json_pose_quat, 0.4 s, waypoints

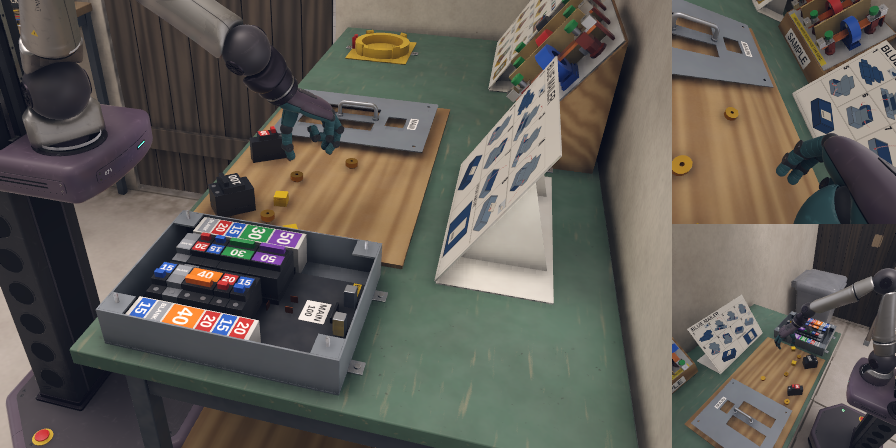R 530 58 137, 0 0 -100, 72 69 0, 58, tips 15 10 124, 24 83 126, 6 83 126, -10 40 66, -22 39 60. Base. Camera 844 -919 672, -21 80 -56, 96 26 1
{"arm": {"position": [0.530, 0.058, 0.137], "rotation": [0.001, 0.394, 0.919, -0.001], "gripper": 0.058, "thumb": [0.015, 0.010, 0.124], "index": [0.024, 0.083, 0.126], "middle": [0.006, 0.083, 0.126], "ring": [-0.010, 0.040, 0.066], "little": [-0.022, 0.039, 0.060]}, "base": [0.000, 0.000, 0.000]}

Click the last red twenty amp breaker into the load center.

{"arm": {"position": [0.424, 0.193, 0.137], "rotation": [0.000, 0.468, 0.884, -0.003], "ring": [-0.010, 0.041, 0.066], "little": [-0.021, 0.039, 0.060]}}
